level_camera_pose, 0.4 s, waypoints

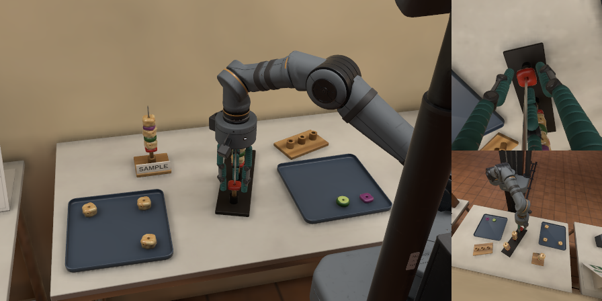R 41 861 1057, 1 100 0, -92 1 -40, 47. Base. Camera 939, 1 58 81, 100 -2 0
R510715514501600500408501460047 B500500500

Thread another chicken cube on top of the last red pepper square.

R508683513501600500408500460047
